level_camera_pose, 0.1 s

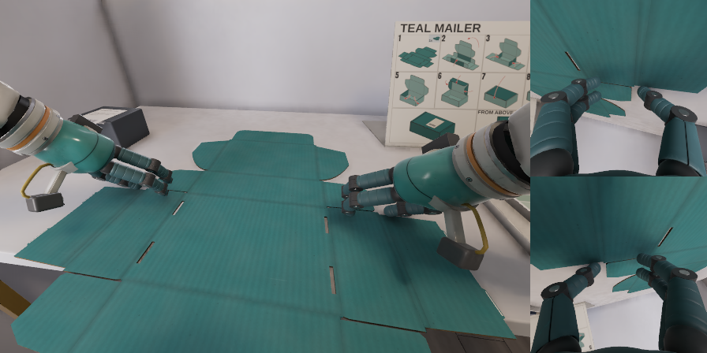R 163 217 237, -17 81 56, -98 -22 1, 50, tips 0 -34 146, 12 33 147, -12 33 147. L -205 216 295, 34 82 47, -93 21 30, 51, tips 0 35 145, 12 -33 147, -12 -33 147. Base. Head 8 34. Camera 241, 0 56 83, 100 0 0
R541554309483581556402478501050t500500500i500500500m500500500 L449554324534582547407521530051t500500500i500500500m500500500 B500500500 E500500

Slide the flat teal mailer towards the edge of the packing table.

R540555302482582555403478502052t500497500 L448555317534582545407523529053t500501501
